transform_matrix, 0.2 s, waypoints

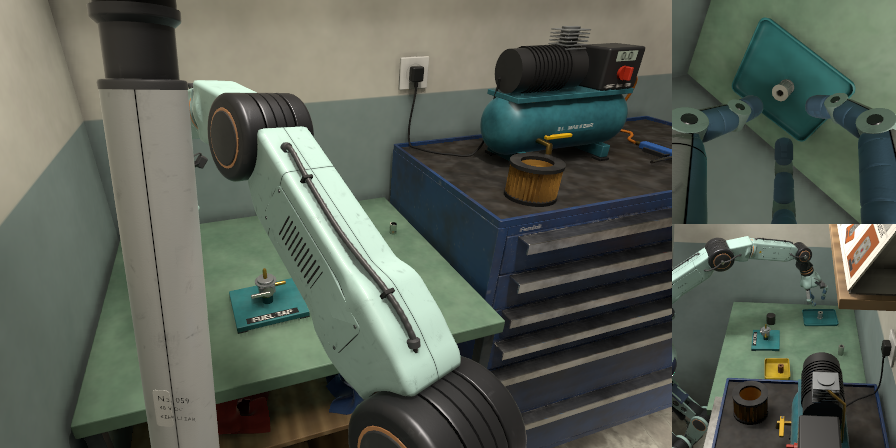R 497 519 122, 24 24 -94, -82 -47 -33, 42, tips 0 -29 146, 25 15 146, -25 14 146. Base. Camera -293 58 557, 87 10 -48, 11 -99 -1
matrix: 0.518 -0.821 0.241 0.497 -0.852 -0.468 0.235 0.519 -0.080 -0.327 -0.942 0.122; gripper: 0.042; thumb: 0.000 -0.029 0.146; index: 0.025 0.015 0.146; middle: -0.025 0.014 0.146
base: 0.000 0.000 0.000

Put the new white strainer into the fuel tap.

matrix: 0.526 -0.814 0.246 0.494 -0.846 -0.473 0.245 0.539 -0.083 -0.337 -0.938 0.087; gripper: 0.043; index: 0.026 0.015 0.146; middle: -0.025 0.015 0.146
